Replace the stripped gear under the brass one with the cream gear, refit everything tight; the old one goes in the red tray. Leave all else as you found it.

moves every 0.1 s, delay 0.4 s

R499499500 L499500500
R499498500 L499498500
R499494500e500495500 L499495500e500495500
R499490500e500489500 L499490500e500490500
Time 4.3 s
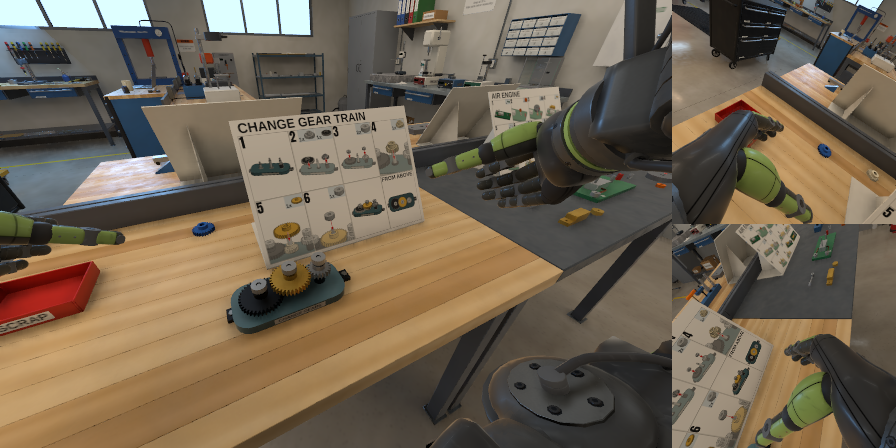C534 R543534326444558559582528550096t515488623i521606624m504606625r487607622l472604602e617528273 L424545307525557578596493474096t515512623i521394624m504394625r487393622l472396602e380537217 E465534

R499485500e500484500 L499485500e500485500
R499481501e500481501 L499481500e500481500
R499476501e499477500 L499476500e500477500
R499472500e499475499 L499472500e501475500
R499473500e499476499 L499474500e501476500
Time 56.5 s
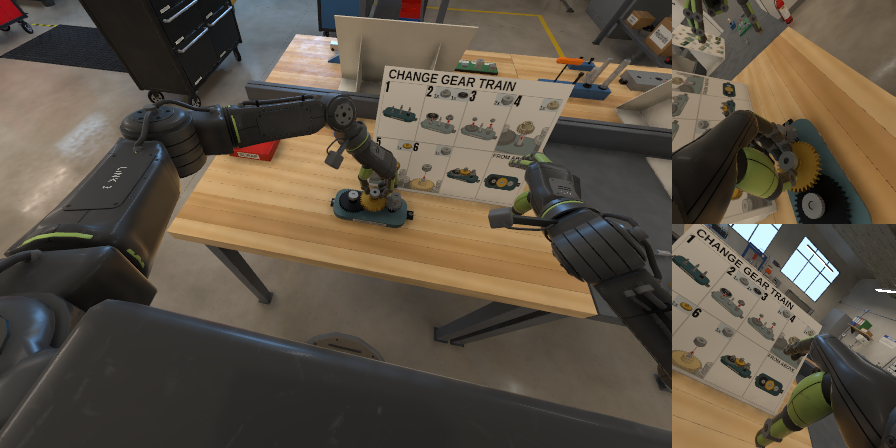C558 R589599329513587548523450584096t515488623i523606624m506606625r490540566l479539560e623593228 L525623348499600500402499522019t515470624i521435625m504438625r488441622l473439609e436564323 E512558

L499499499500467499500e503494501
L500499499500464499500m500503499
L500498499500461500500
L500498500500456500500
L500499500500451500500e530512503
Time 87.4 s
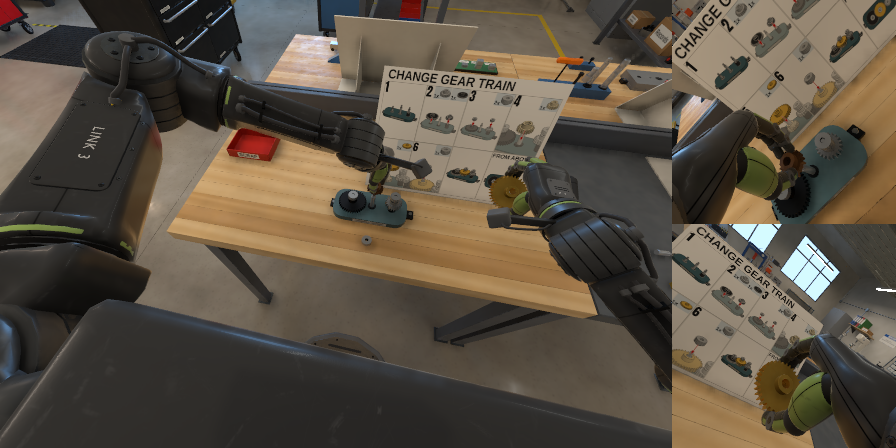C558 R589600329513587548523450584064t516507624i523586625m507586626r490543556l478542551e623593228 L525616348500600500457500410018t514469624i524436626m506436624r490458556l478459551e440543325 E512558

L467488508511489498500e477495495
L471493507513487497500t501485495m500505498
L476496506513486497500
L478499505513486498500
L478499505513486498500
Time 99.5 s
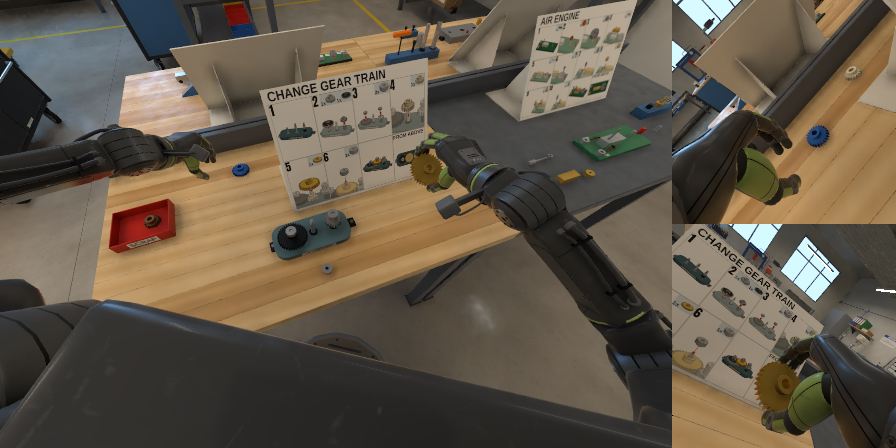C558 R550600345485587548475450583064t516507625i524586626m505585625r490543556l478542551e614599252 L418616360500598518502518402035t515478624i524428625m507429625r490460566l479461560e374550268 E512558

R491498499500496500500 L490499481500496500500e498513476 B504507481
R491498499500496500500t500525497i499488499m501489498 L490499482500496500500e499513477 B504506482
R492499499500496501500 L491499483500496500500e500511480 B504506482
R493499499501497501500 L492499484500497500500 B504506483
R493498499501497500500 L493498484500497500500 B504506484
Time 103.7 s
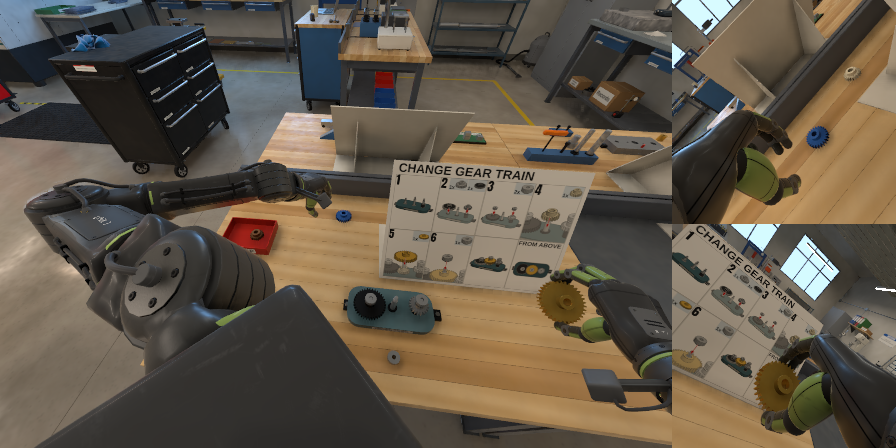C548 R599604296509587549516450585064t516506625i524586625m506585625r490543556l478542551e604601181 L490620371508598515455517413035t515478624i524428625m507429625r490460566l479461560e404570311 E552548

L510502513498517503500
L509501513498518503500
Rt500526497 L509500512498518503500
L509501512498518503500
L510502512498518503500
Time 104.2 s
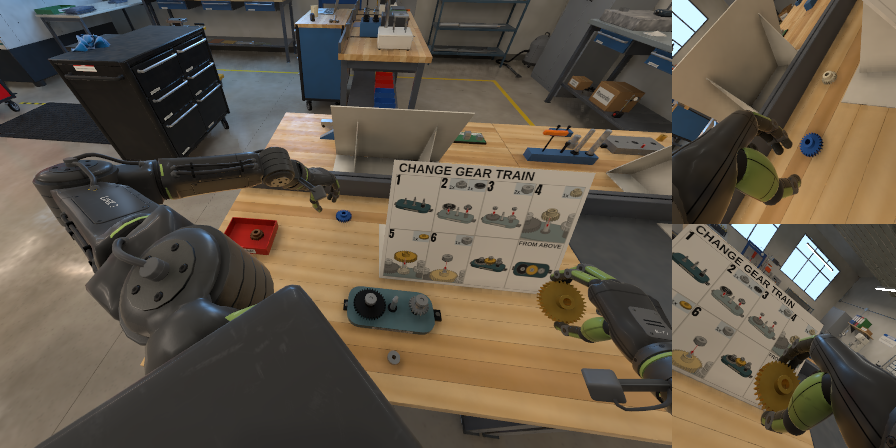C548 R599604296509587549516450585064t516506625i524586625m506585625r490543556l478542551e604601181 L494621377506599510432511428035t515478624i524428625m507429625r490460566l479461560e407563318 E552548

L511502512498518503500
L513502511498518502500
L516502509498518502500
L519503508499518502500
L522504506500518501500
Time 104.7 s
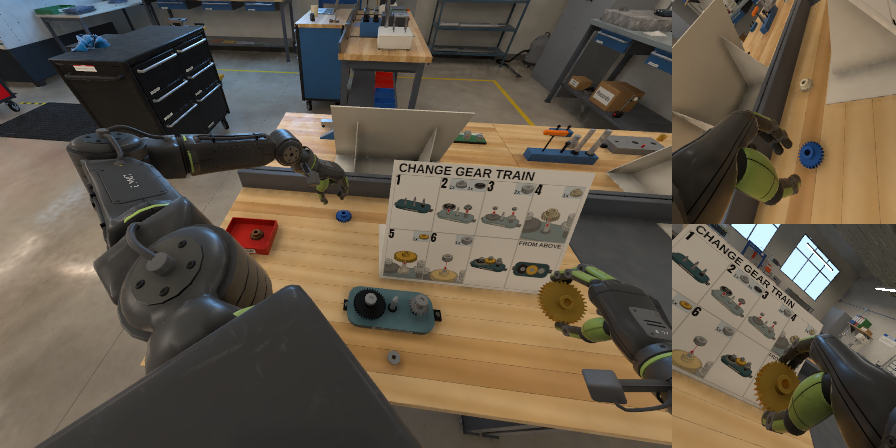C548 R599604296509587549516450585064t515507624i524586625m506585625r490543556l478542551e604601181 L499623384503600504411504454035t515478624i524428625m507429625r490460566l479461560e415558329 E552548

L525505505500518501500
L529506504500518500500e540493521
L531506504500518500500e543495519
L533506504501518500500
L536507502501517500500
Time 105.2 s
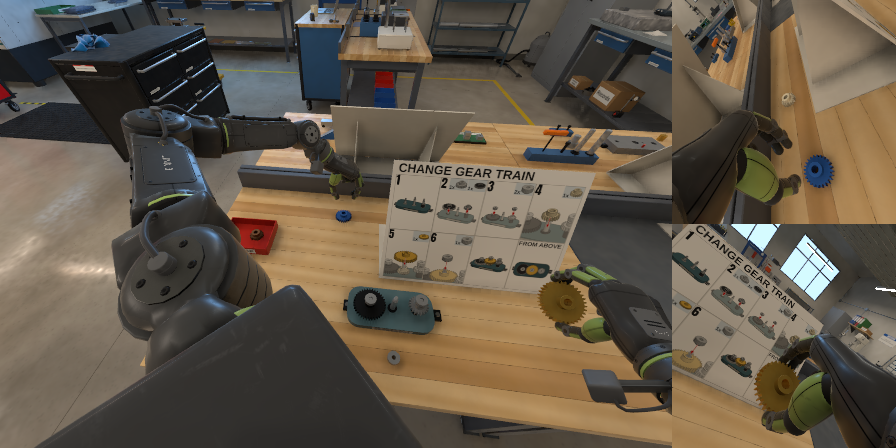C548 R599604296509587549516450585064t515507624i524586625m506585625r490543556l478542551e603601181 L507625389500600500402500482035t515478624i524428625m507429625r490460566l479461560e429554340 E552548

L540506499500513500500
L541505497500508500500
L540503496501504500500
L537502496
L532501496
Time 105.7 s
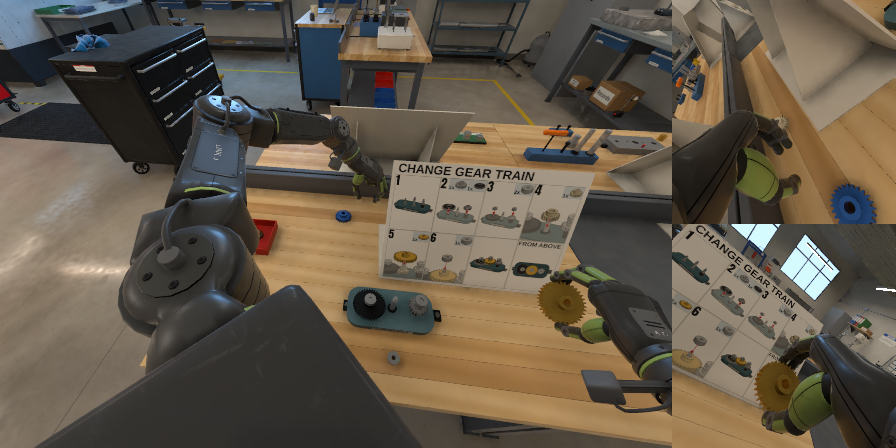C548 R599604296509587549516450585064t515507624i524586625m506585625r490543556l478542551e603601181 L524630392500600500401500515035t515478624i524428625m507429625r490460566l479461560e451553350 E552548

L526501496
L515500497
L505499498500500499500
hold
hold
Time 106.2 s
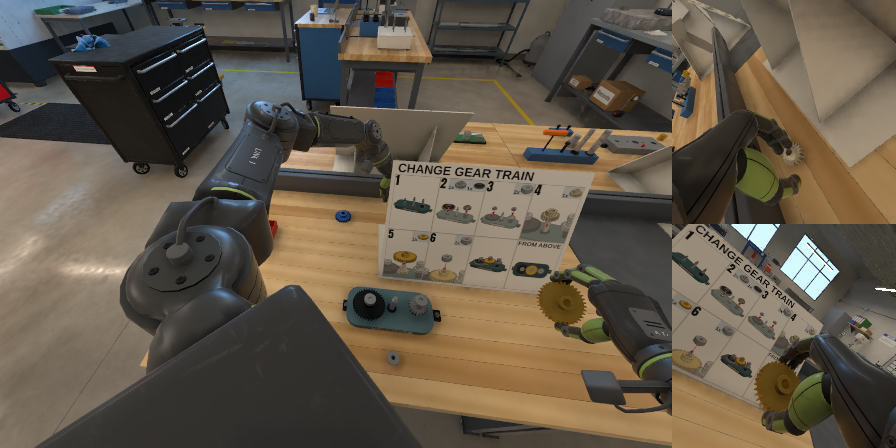C548 R599604296509587549516450585064t515507624i524586625m506585625r490543556l478542551e603601181 L546633391499600500403499523035t515478624i524428625m507429625r490460566l479461560e470557353 E552548

L505506499t500499500m500501500
L511514500t500495499i500503499m500503499r500500499l500500499
L509517500t500499500i500501500m500501500r501500500l500500499e517521498
L503515500m500499500r500500501l500501500
L499509499r500500501l500500501
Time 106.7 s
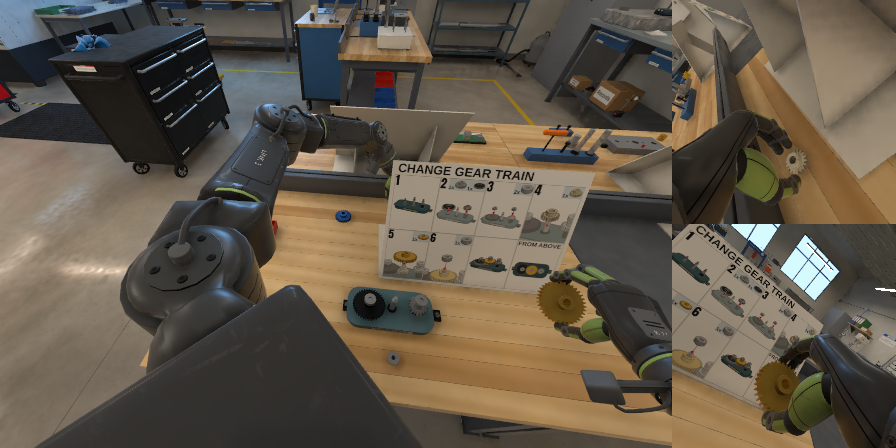C548 R599604296509587549516450585064t515507624i524586625m506585625r490543556l478542551e603601181 L549633391500600500403500523035t515478624i524428625m507429625r490460566l479461560e473558353 E552548

Lm500499500
hold
Lt500496500i500505500m500505500
hold
Lt500496500i500505500m500505500
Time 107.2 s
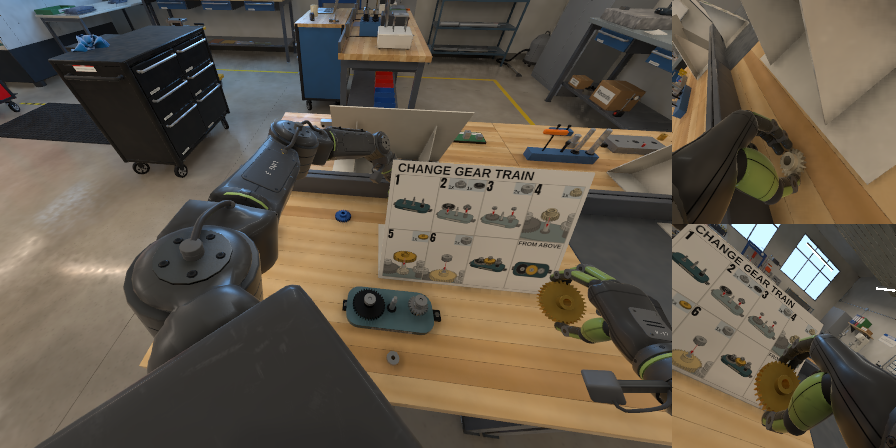C548 R599604296509587549516450585064t515507624i524586625m506585625r490543556l478542551e603601181 L552641391500600500403500523032t515476624i524429625m507429625r490460566l479461560e478565352 E552548

Lt500496500i500505500m500505500
Li500505500m500505500
Lt500496500i500505500m500505500
Lt500499500i500501500m500501500
Lt500492498i499503499m500502499r500500498l500500499
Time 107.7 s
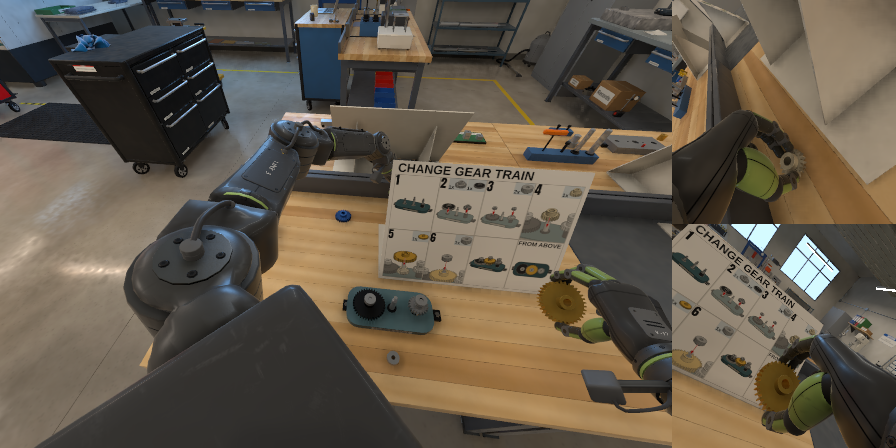C548 R599604296509587549516450585064t515507624i524586625m506585625r490543556l478542551e603601181 L552641392500600500403500523023t515472624i524435625m507434625r490460567l479461560e479565352 E552548

Lt501486496i499506498m499505497r500500497l501500497
Lt502483494i498508497m499507496r500500497
Lt502484495r500500497l501500497
Lt501484495i499509497m500509497r500500497l501500497
Lr500500497
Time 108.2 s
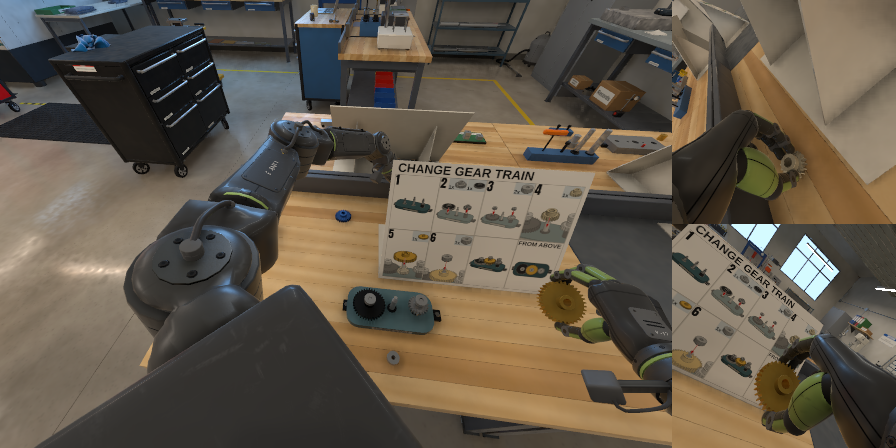C548 R599604296509587549516450585064t515507624i524586625m506585625r490543556l478542551e603601181 L552640392500600500403500523019t515471625i524437626m507437626r490460566l479461560e479565352 E552548

Lm500508497r500500497l500500498
Lr500500497l500500498
hold
Lr500499498l500499498
L500498498
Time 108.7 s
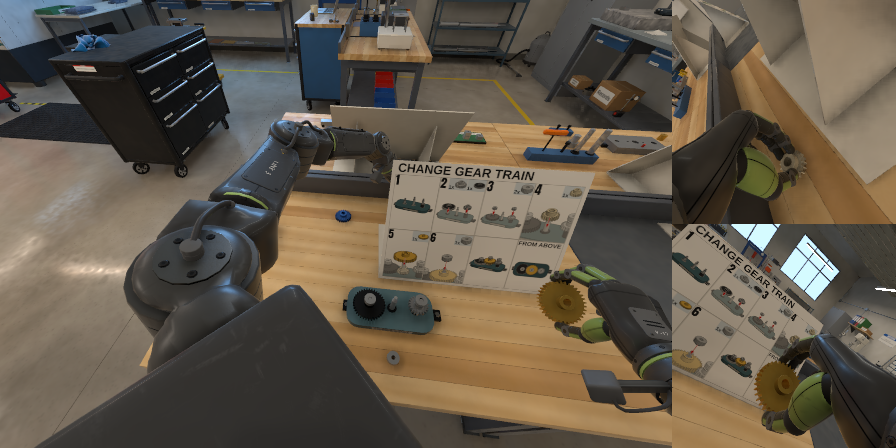C548 R599604296509587549516450585064t515507624i524586625m506585625r490543556l478542551e603601181 L552641392500600500403500523016t515470624i524438625m506438625r490460561l480461555e479565352 E552548

hold
L500498498r499499499l500499499
hold
L500498498
Lr500499499l500499499
L497491498
L493480498
L481475499
L464479499
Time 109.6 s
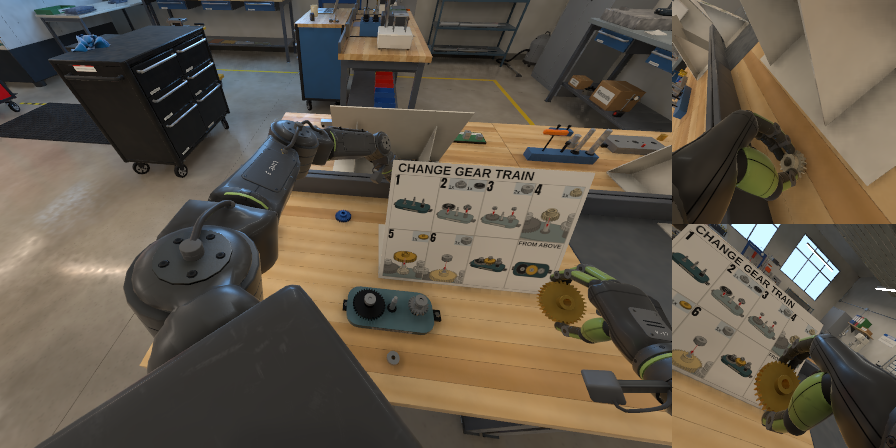C548 R599604296509587549516450585064t515507624i524586625m506585625r490543556l478542551e603601181 L552640391500600500403500523016t515470624i525439625m506438625r490459557l478459551e479565352 E552548

L451485500500499500500
L446488501500498500500e456489497
L449489499500494500500
L453490495500489501500
L459490493499485501500
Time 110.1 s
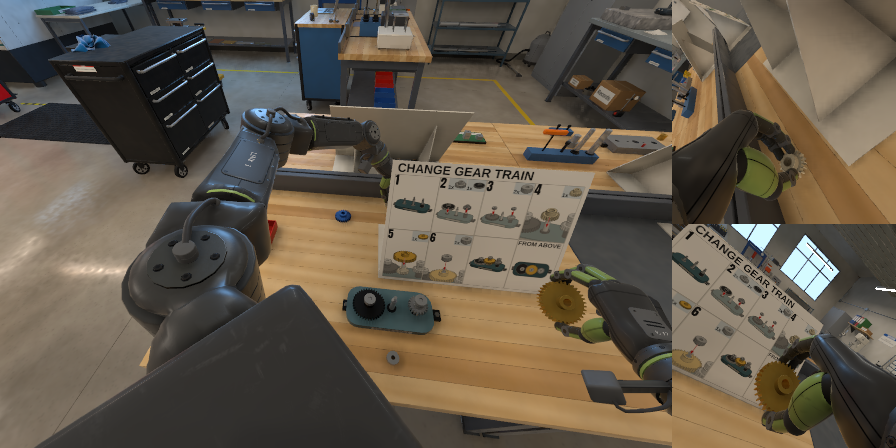C548 R599604296509587549516450585064t515507624i524586625m506585625r490543556l478542551e603601181 L541632391500600501403500523016t515470624i525439625m506438625r490458556l478458551e468560353 E552548

L466490492499482500500
L470491492500481500500
L472492492500481500500
L474493490500482500500
L476492488500482500500
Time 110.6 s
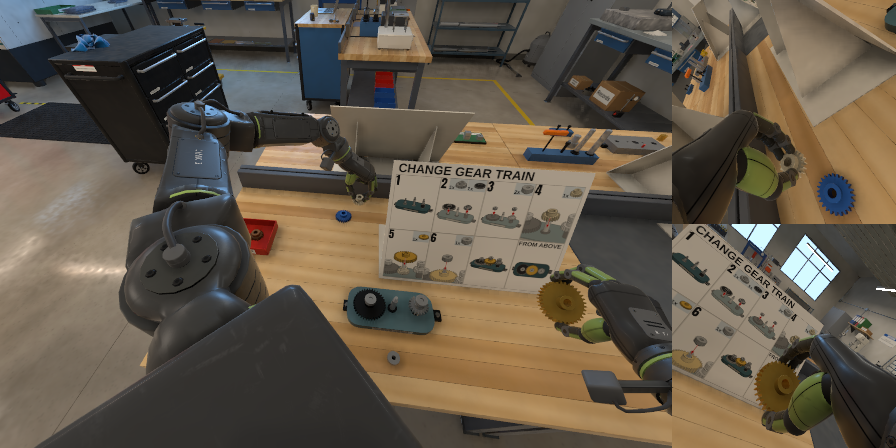C548 R599604296509587549516450585064t515507624i524586625m506585625r490543556l478542551e603601181 L517627390500600500400500504016t515470624i525439625m506438625r490458556l478458551e442555347 E552548

L479493486500481500500
L483494484500481499500
L487495482500481499500
L489495481501481499500e482503481
L490495480501481499500e484506482
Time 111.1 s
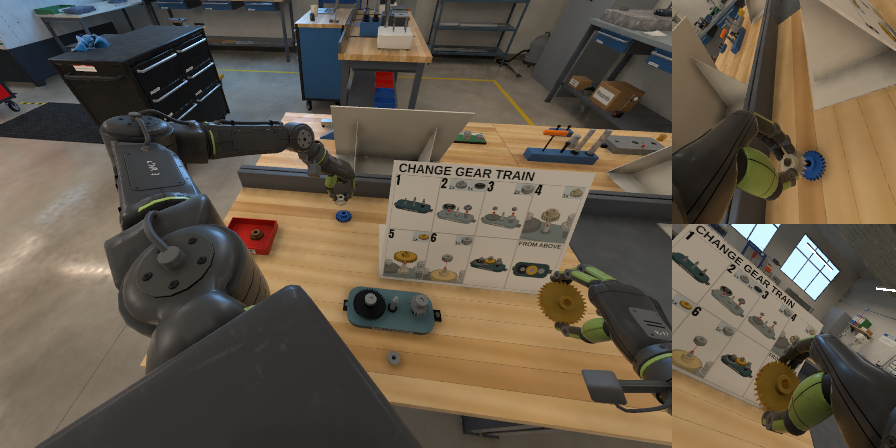C548 R599604296509587549516450585064t515507624i524586625m506585625r490543556l478542551e603601181 L504624386500600501404500474016t515470624i525439625m506438625r490458556l478458551e423555336 E552548

L491496480501482499500e486504484
L491496479500481499500
L491496479500481499500
L491496480501481499500
L491496480501481499500
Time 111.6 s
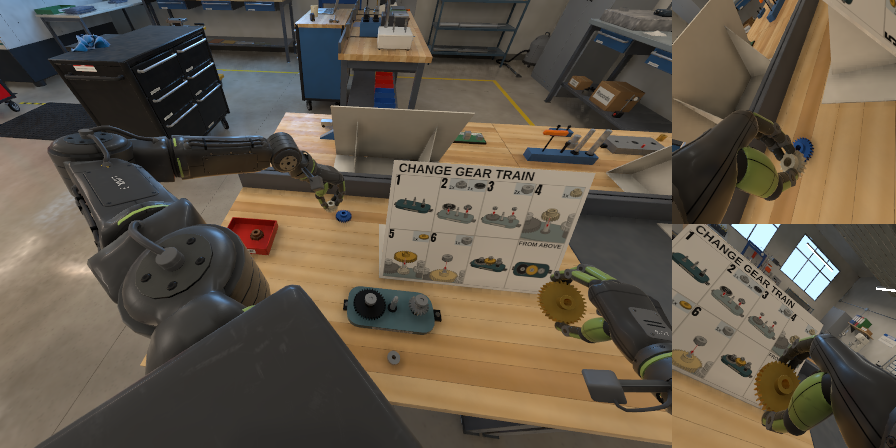C548 R599604296509587549516450585064t515507624i524586625m506585625r490543556l478542551e603601181 L496621376501600502421502439016t515470624i525439625m506438625r490458556l478458551e412556326 E552548

L492496482501483499500
L493496485500487500500
L496498490500492500500
L499498495
L500499498500499500500
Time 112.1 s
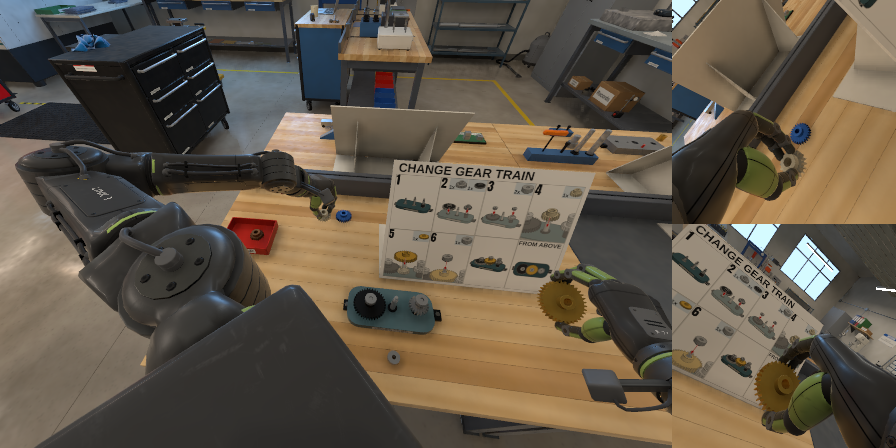C548 R599604296509587549516450585064t515507624i524586625m506585625r490543556l478542551e604601181 L492620366502600504447505416016t515470624i525439625m506438625r490458556l478458551e406558318 E552548

hold
hold
hold
L501498499 B500500501
R501498497 L502498499500501500500 B500499502
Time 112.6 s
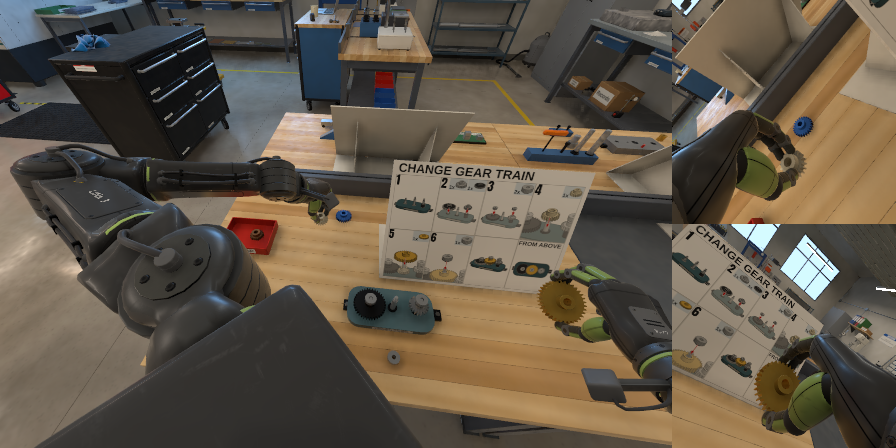C548 R599604296509587549516450585064t515507624i524586625m506585625r490543556l478542551e604601181 L490619363502600505456505411016t515470624i525439625m506438625r490458556l478458551e405558317 E552548

R502498497500501500500 L503499500 B499499504
R502498497 L505499501 B499498505
R502498497500501500500 L505498501500501500500 B498498506
R503498496500502500500 L506498502500502500500 B498497507
R503498495 L508498502 B498497508
R503498495501502500500 L509499503501502500500t502483495i497509497r500499500e506503508 B498497509
R505498496501502500500 L510499503501502500500 B498497510
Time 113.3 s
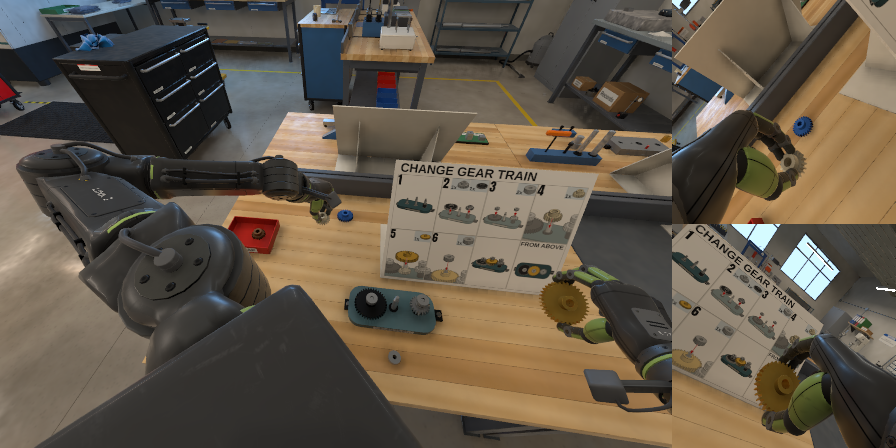C548 R600604296509587549517451585064t515507624i524586625m506585625r490543556l478542551e604601181 L492620363502600505455505411016t515470624i525439625m506438625r490458556l478458551e407558319 E552548

R504498496500502500500 L510499504500502500500 B498496512
R505498495500503500500 L511498504500503500500 B497495513
R506498493500503500500 L513498504500503499500 B497495514
R506498492500503500500 L514498503500503499500 B496495515
R505498493500503500500 L514498504500503500500 B496494516
